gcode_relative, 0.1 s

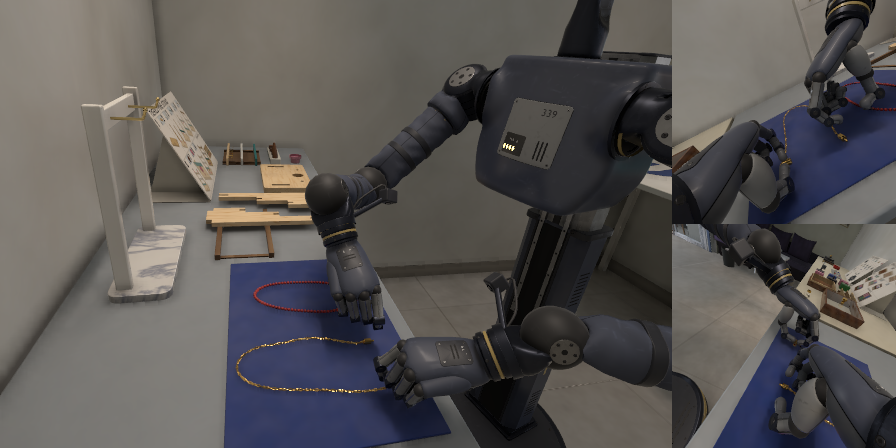R 483 62 842, -28 6 -96, 25 97 -1, 19, tips 17 23 106, 17 71 108, 7 43 74, -10 40 66, -21 39 59. L 518 180 821, 22 -36 -90, -90 29 -34, 0, tips 18 -36 106, 20 -55 108, 7 -45 63, -10 -42 56, -22 -42 51. Base. Camera 803 482 1249, -44 -79 -42, -89 46 8

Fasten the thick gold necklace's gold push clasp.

T1 G91 G1 X0.9 Y0.7 Z-2.0 A0.0 B0.0 C0.0 S19.7
T2 G91 G1 X0.2 Y1.6 Z0.3 A-0.6 B-0.6 C3.3 S0.0
